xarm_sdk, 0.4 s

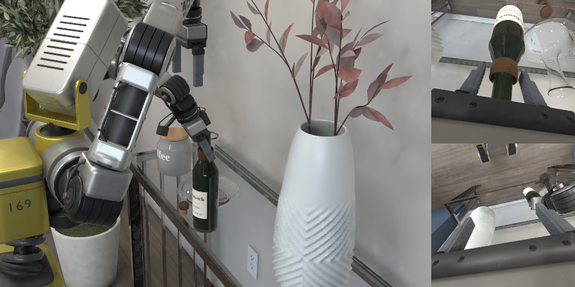R 341 2 1238, 0 0 -100, 0 100 0, 110. L 463 149 960, 42 -5 -91, 13 99 1, 60. Camera -185 -1203 1627, 41 82 -39, 90 -44 1
right.set_servo_cartesian([341.3, 2.2, 1237.8, 180.0, 0.0, -180.0])
right.set_gripper_position(850)
left.set_servo_cartesian([462.6, 149.0, 959.9, 179.7, 24.9, 172.3])
left.set_gripper_position(466)

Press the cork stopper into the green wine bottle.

right.set_servo_cartesian([341.2, 2.3, 1237.8, 180.0, 0.0, -180.0])
left.set_servo_cartesian([449.3, 152.7, 981.0, 179.8, 24.4, 172.4])
